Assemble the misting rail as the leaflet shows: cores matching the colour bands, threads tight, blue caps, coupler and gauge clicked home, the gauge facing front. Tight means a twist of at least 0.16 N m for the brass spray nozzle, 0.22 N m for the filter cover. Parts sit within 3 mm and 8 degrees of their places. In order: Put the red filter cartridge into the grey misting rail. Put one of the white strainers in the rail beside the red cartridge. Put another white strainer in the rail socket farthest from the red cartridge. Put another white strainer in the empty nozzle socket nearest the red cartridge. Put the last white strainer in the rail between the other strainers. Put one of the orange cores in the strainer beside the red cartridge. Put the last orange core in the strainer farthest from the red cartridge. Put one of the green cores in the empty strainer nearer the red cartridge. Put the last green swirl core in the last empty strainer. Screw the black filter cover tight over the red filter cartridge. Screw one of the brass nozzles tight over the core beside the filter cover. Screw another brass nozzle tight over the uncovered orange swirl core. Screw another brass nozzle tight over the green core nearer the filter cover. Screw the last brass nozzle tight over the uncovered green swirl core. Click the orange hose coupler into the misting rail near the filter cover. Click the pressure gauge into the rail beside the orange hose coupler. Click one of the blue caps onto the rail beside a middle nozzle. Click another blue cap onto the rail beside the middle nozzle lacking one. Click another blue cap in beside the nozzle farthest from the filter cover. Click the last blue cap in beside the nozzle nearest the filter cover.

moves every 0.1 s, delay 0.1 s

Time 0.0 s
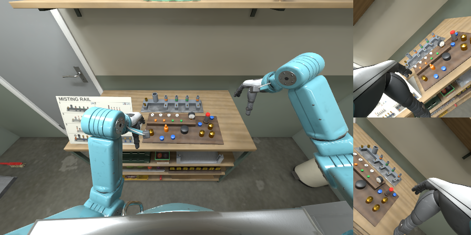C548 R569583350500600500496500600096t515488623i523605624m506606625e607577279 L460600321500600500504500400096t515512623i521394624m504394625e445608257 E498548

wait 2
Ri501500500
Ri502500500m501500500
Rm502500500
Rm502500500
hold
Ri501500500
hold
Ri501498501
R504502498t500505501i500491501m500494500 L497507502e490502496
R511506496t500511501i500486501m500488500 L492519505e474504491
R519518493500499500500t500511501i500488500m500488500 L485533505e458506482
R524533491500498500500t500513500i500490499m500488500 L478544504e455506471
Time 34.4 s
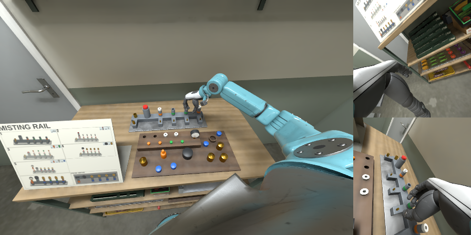C545 R516609375499600500427499568027t515526625i524568626m506568626e590575315 L399670205500600500550500413096t515512623i521394624m504394625e435573137 E470546

R466520458500500499500
R469526462
R477528472
R487527483
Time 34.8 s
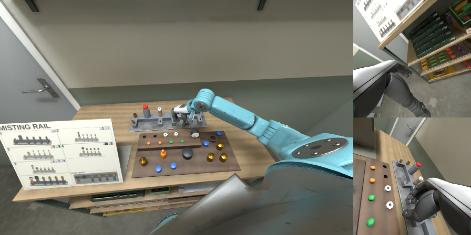C545 R501618357500600500427500568027t515526625i524568626m506568626e585584312 L399670205500600500550500413096t515512623i521394624m504394625e435573137 E470546

R495519493
R498510498
R500504500
R500502500
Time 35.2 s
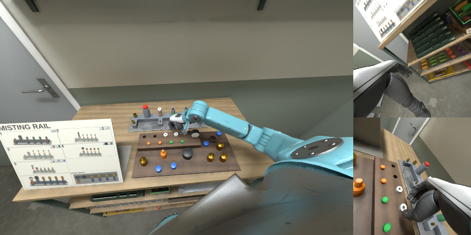C545 R498626353500600500427500568027t515526625i524568626m506568626e583588309 L399670205500600500550500413096t515512623i521394624m504394625e435573137 E470546

hold
hold
R500506501
R500511501
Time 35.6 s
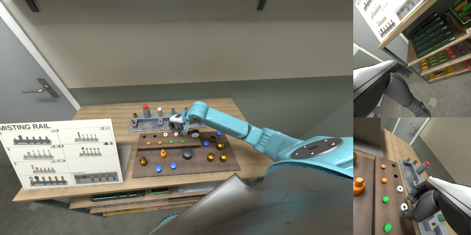C545 R498626353500600500427500568027t515526625i524568626m506568626e583589309 L399670205500600500550500413096t515512623i521394624m504394625e435573137 E470546

R500513500
R499511500
R499508500
R500506500
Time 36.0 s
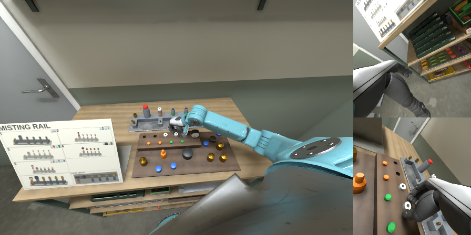C545 R498631353500600500427500568027t515526625i524568626m506568626e582590308 L399670205500600500550500413096t515512623i521394624m504394625e435573137 E470546

R501504500
hold
hold
Rt500507500i500493500m500494500
hold
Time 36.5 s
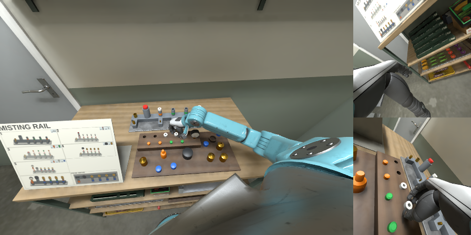C545 R498632353500600500427500568027t515526625i524568626m506568626e582590308 L399670205500600500550500413096t515512623i521394624m504394625e435573137 E470546

R500500500i500493500m500494500
R500501500t500508499i499493499m500494499
Rt500502499i499497499m500494499
Rt500508498i499496499m500498499
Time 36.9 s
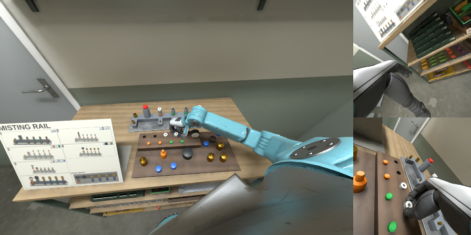C545 R498632353500600500427500568016t515530625i524561626m506561626e582590308 L399670205500600500550500413096t515512623i521394624m504394625e435573137 E470546

Rt501513496i499495498m500496498
R500499500t501518495i499493498m500495497
R500490500m500494497
R500478501i499492498m500493497
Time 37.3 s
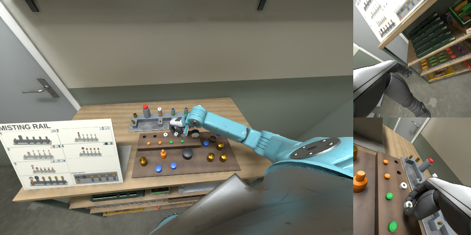C545 R498632353500600500427500568014t515532625i524560626m506561625e582590308 L399670205500600500550500413096t515512623i521394624m504394625e435573137 E470546

R500469505
R499466510t501511497i499494498m499494498
R497467525
R495469539t502511497
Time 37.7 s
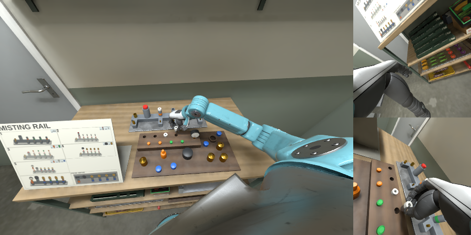C545 R498619356500600500427500568014t515532625i525560626m506562626e582587312 L399670205500600500550500413096t515512623i521394624m504394625e435573137 E470546

R493475549
R493482553t502513496i498494498m500493497
R494487555t502514496i498493498
R494492554t502516495i498492497m500492496
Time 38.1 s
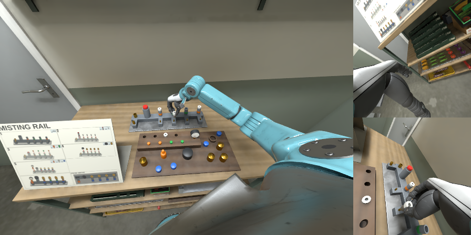C545 R495610376500600499427501568014t515532625i524560626m506561626e572581321 L399670205500600500550500413096t515512623i521394624m504394625e435573137 E470546

R494499545
R495504533m500492497
R498507518
R500506506
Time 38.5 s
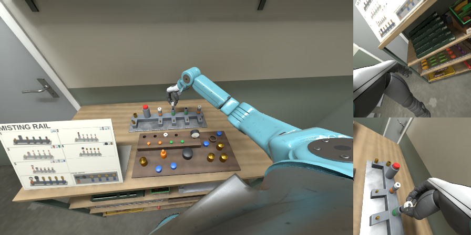C545 R493609392500600499427501568013t515532625i524560625m506561625e561576328 L399670205500600500550500413096t515512623i521394624m504394625e435573137 E470546

R501505500t502513496i499494498m500493497
Rt502511497i499495499m500494498
hold
hold
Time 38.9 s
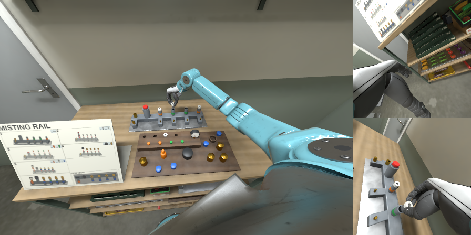C545 R493611394500600500427500568014t516532625i524560626m507561626e560576328 L399670205500600500550500413096t515512623i521394624m504394625e435573137 E470546

R500503500501500500500i499494498
R500506500502500500500
R500508499502500500500
R500509500
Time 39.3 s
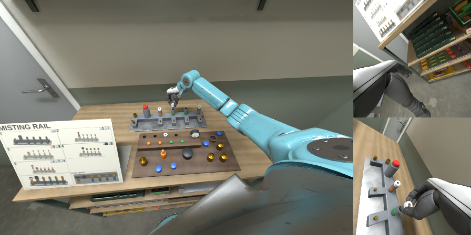C545 R493612394500600502427499568014t516532625i524560626m507561626e560577327 L399670205500600500550500413096t515512623i521394624m504394625e435573137 E470546

R500510500
R500511500
R500511500
R500510500
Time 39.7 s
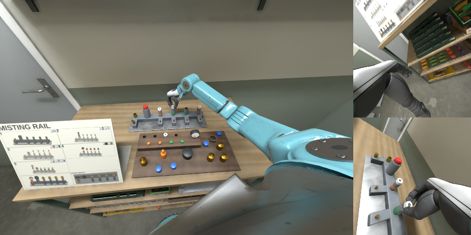C545 R493616394500600502427499568014t516532625i524560626m507561626e560579326 L399670205500600500550500413096t515512623i521394624m504394625e435573137 E470546

R500507500
R500505500
hold
hold
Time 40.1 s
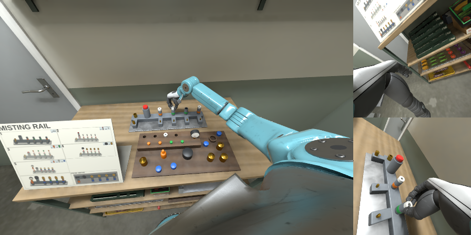C545 R493619394500600502427498568014t516532625i524560626m507561626e560580325 L399670205500600500550500413096t515512623i521394624m504394625e435573137 E470546

hold
Rt500506498i499497499m500497498
Rt501500500i500499500m500499500
Rt500499500i500501500m500501500
Rt500499500i500502500m500502500
Rt500498500i500503500m500503500
R499498500t500498500i500503500m500503500
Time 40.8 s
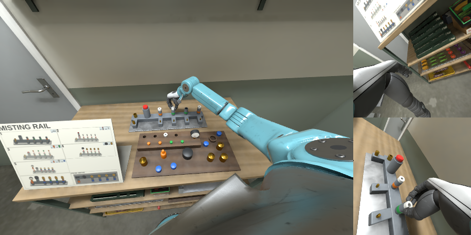C545 R493619394500600502427498568017t516530625i524561626m507562626e560580325 L399670205500600500550500413096t515512623i521394624m504394625e435573137 E470546

R499489499t500495500i500506500m500505500
R499478496
R497474486t500498500
R494476473
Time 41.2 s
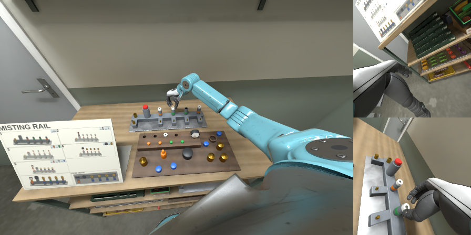C545 R492614393500600502427498568027t515525625i524568626m507568626e560579326 L399670205500600500550500413096t515512623i521394624m504394625e435573137 E470546

R491486459499499500500
R489497449i499500500
R487507446498500500500
R487514446
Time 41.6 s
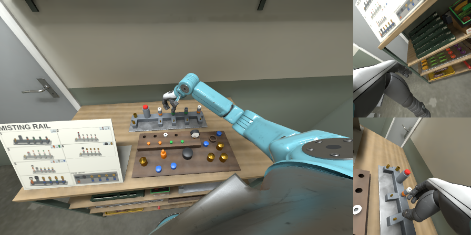C545 R489609378500600502426498567028t515526625i524568626m507568626e566581323 L399670205500600500550500413096t515512623i521394624m504394625e435573137 E470546

R488523450
R489529455499500500500
R492531468
R496528482499500500500
